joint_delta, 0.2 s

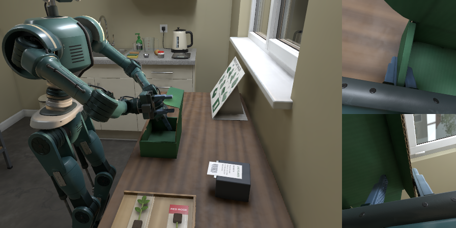R joints 63 20 -114 106 -38 -101 20, 494 -48 221, 99 -1 10, -10 1 99, 50. L joints 39 33 -73 100 22 -72 67, 467 123 23, 45 -1 -89, -1 -100 0, 9. Torso joints 485. Base. Camera 619 -1022 618, -12 90 -41, 99 12 -2

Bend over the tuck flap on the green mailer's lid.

R513516530559576508462499 L496501498500487507506496 B500500500
